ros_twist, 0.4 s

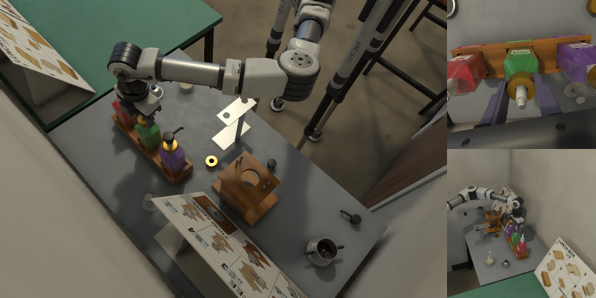R 804 -111 164, 0 1 -100, -10 99 1, 35. Base. Camera 1008 329 899, -36 -27 -89, -69 72 6

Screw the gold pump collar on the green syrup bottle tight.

twist: {linear: {x: 0.000, y: 0.000, z: 0.000}, angular: {x: 0.00, y: 0.00, z: -0.72}}
gripper: {position: 0.000}
cmd_vel: {linear: {x: 0.000, y: 0.000}, angular: {z: 0.000}}
